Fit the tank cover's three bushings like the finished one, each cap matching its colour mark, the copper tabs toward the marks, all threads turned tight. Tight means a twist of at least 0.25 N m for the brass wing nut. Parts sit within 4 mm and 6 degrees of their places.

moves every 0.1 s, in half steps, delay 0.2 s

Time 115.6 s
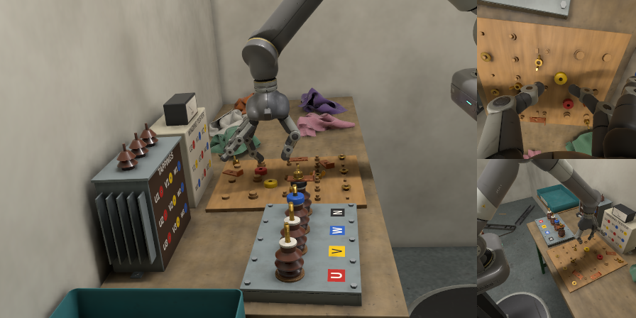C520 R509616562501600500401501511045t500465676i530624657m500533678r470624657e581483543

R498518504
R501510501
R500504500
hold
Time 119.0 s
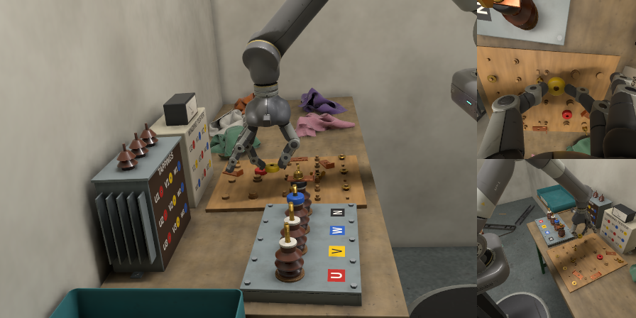C520 R510609541499600501401499513030t500472676i530604672m500525678r470601673e587479531

R506432415500502500500
R507444407i500495502r500498501
R505456403499502499500i500495502
R506474397499504499500
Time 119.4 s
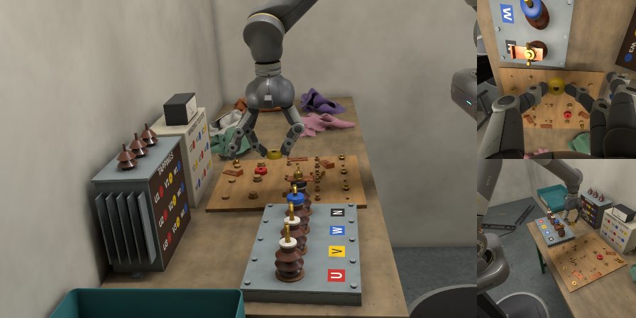C520 R511594522499600501401499515030t500472676i530599674m500525678r470596676e596473524

R506492394
R507500390500502500500
R507500393500502500500
R507500396499502499500e503522451
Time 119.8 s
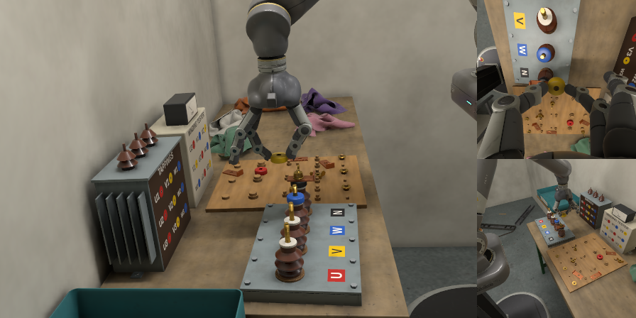C520 R513591498499600501402499517030t500472676i530595676m500525678r470595676e598475515

R505502400
R505512414499502501500
R505518435
R503520462
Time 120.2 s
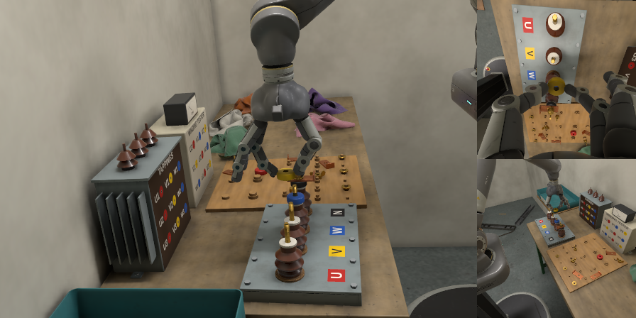C520 R514592476500600500402500519030t500472676i530595676m500525678r470595676e598480505

R501524480
R499518493
R501510499
R501504501
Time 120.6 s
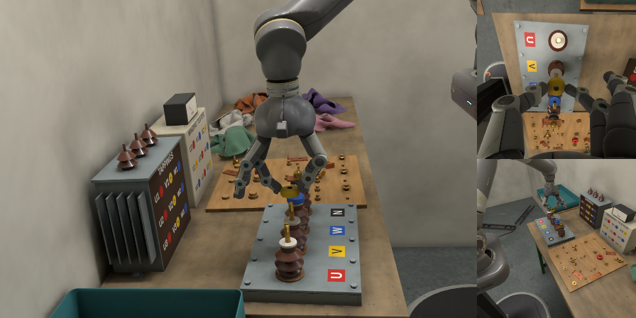C520 R515597470500600500402500519030t500472676i530595676m500525678r470595676e597483502

R499500501500502500500
hold
hold
R501502501499498499500
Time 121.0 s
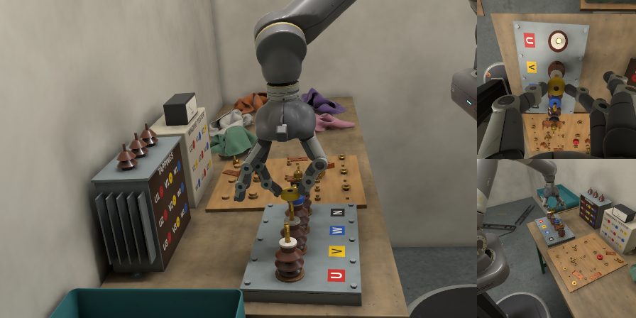C520 R515597470500600500402500520030t500472676i530595676m500525678r470595676e597484502

R500504500497498497500
R499508501497500497500
R500512500
R503518500
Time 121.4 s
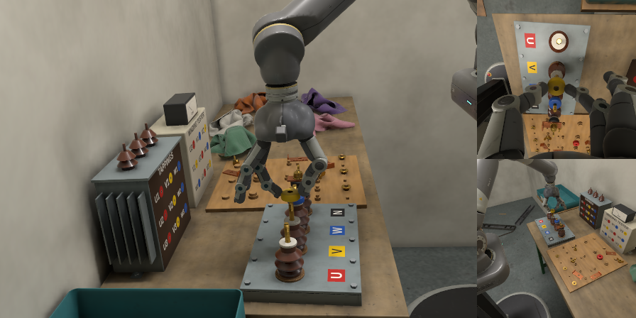C520 R514598470501600499402502519030t500472676i530595676m500525678r470595676e596484502

R500524500
R500532500
R500538500
R500532500
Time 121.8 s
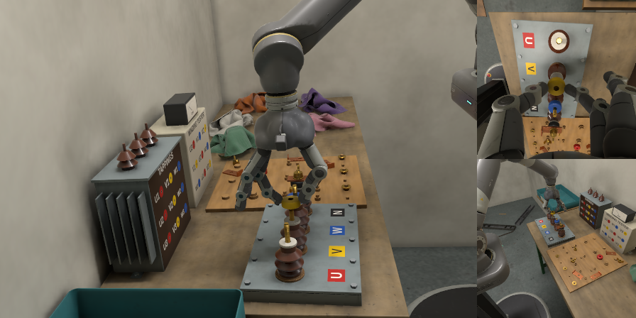C520 R515604470502600499402502519030t500472676i530595676m500525678r470595676e594487501

R501522501
R501514501
R500508500
hold
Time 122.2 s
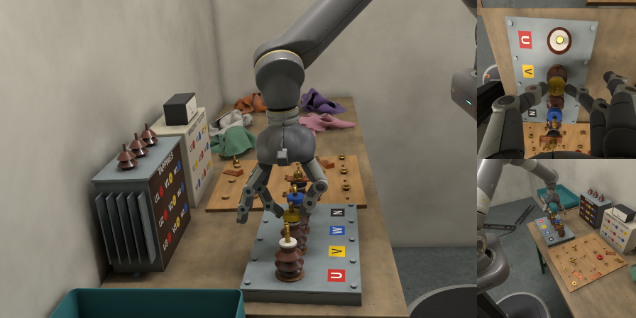C520 R515610470502600499402502519030t500472676i530595676m500525678r470595676e593489501

hold
Rt500507498m500490497
R500500500t500503499m500497499
R500498500t500499500m500501500
R500496503t500498500m500502500
R500486511t500496500m500503500
R498472524500498500500t500495500m500504500
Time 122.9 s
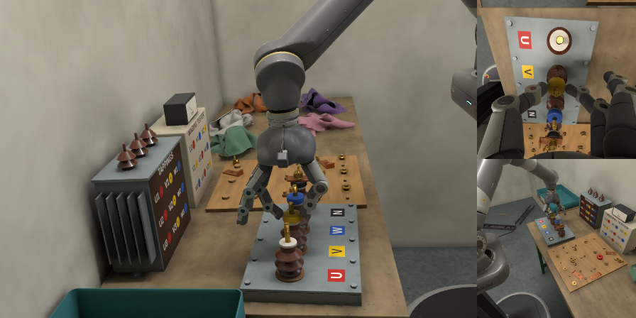C520 R515610470501600499402502519033t500471676i530595676m500527678r470595676e593489501

R495452545500494500500t500494500i500514493m500505500r500514492
R493440563500490500500t500496500i500520489m500504500r500517491
R491444582500486500500i500520488r500517490
R492460597500486500500i500516489r500516489
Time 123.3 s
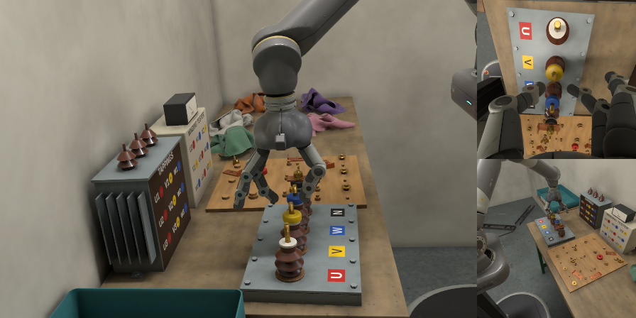C520 R513600479501600498401501515043t500466676i530606671m500532678r470605671e595482507

R492480603500486500500i500511491m500501500r500512490
R490494604501484499500i500508494r500510492
R490500604501484499500i500503497r500506495
R490500604501486501500i500504496
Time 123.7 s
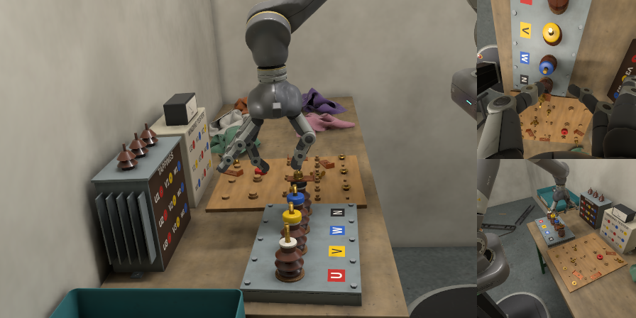C520 R511594502501600498400501503045t500465676i530621660m500533678r470621660e595476519

R489498606501486501500i500502498
R490500607501484499500e490498539
R490502604501484499500
R490504604501486501500
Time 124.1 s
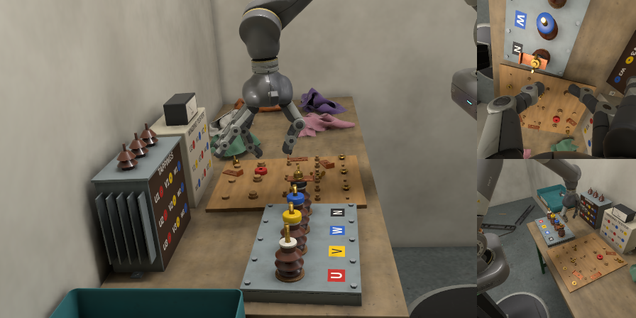C520 R509594525501600499400501491045t500465676i530624657m500533678r470625657e593474529

R490508604501486501500
R491516606500484500500
R490528602500484500500
R489536600501486501500
